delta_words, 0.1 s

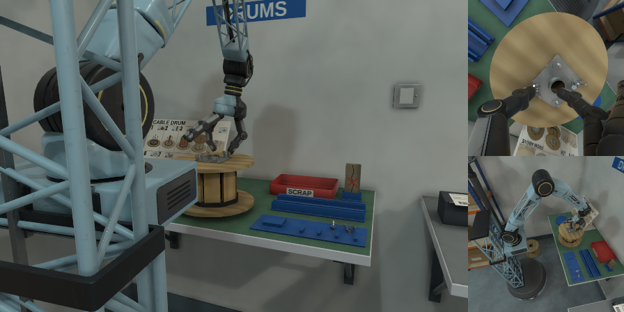R -41 198 1155, -20 98 -6, -93 -21 -30, 38, tips 0 -31 176, 30 124 157, 0 30 178, -30 124 157. Base. Camera 1231, 0 20 98, 100 1 0

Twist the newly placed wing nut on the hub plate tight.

R right 8 down 2 away 1 tipaway 1 ccw 5 tipright 5 open 5t500495501i500500500m500500500r500500501 B500500500
